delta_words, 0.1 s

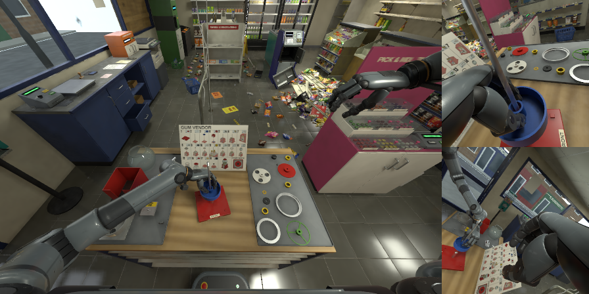R 360 239 387, -39 92 9, -90 -40 18, 33, tips 17 22 124, 26 71 125, 6 71 125, -13 40 67. L -53 644 347, 29 93 -23, -77 8 -63, 18, tips 16 -30 123, 25 -65 124, 6 -64 124, -14 -43 56. Base. Head 0 46. Camera 812, 0 72 70, 100 0 0

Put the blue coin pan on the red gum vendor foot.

Rt500499500i500500500m500500500r500500501 L down 38 tipaway 0 close 15t501486496i500505499m500508497r500500500 B500500500
